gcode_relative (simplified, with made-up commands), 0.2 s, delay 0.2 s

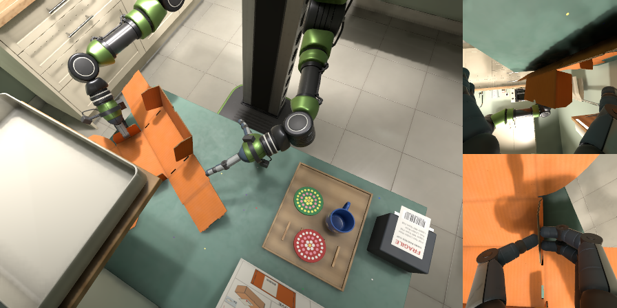R 607 -234 50, 11 0 -99, -44 -90 -5, 0, tips 0 -9 131, 12 8 132, -12 8 131. L 520 119 103, 9 -82 -56, 99 -1 17, 126, tips 0 102 128, 12 -102 129, -12 -102 129. Base. Camera 765 316 753, -33 -23 -91, -48 88 -5

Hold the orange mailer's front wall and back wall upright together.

T1 G91 G1 X8.3 Y14.0 Z1.4 A-1.0 B-2.5 C4.5 S0.0
T1 M100 (thumb) 0.0 8.0 -8.4
T1 M100 (index) 0.0 -7.4 -5.1
T1 M100 (middle) 0.0 -6.7 -5.7
T2 G91 G1 X-0.8 Y2.1 Z0.4
